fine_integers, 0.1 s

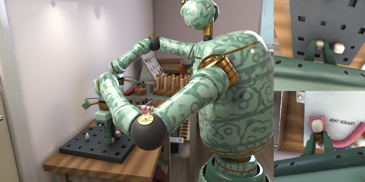R 573 -86 50, 1 0 -100, -37 93 0, 21. L 491 269 47, 0 0 -100, -17 -99 0, 21. Base. Camera 191 987 432, 25 -93 -26, -97 -24 -5
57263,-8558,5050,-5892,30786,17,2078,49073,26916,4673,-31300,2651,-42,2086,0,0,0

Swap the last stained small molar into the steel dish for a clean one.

57330,-8549,5878,-5874,30783,12,33,49040,26923,5407,-31341,2155,-26,29,-1,-16,2
